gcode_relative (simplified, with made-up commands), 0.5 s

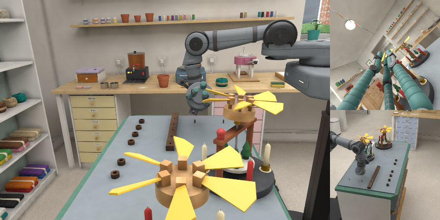R 495 219 1061, 0 91 41, 99 6 -14, 17. Base. Camera 526 959 1256, 11 -94 -33, -99 -10 -4

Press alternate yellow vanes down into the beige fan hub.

G91 G1 X-1.5 Y3.1 Z10.3 A-5.8 B-1.4 C1.1 S39.8
